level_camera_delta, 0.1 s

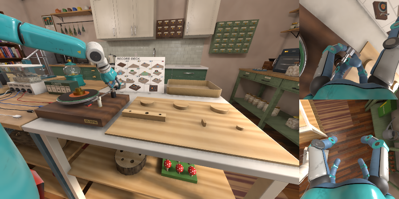R 533 -54 -67, 40 87 28, 36 13 -92, 76, tips 0 -45 123, 44 0 123, 0 44 123, -45 0 123. L -202 166 572, 13 85 51, 20 -52 83, 72, tips 0 103 102, 17 0 124, 0 17 79, -17 0 124. Base. Head 40 23. Camera 267, 0 39 92, 100 0 0

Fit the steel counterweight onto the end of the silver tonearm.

R500500500500500500499t500500500i500500500m500500500r500500500 L498500494500500500501t500500500i494500498m500500500r506500497 B500500500 E500500
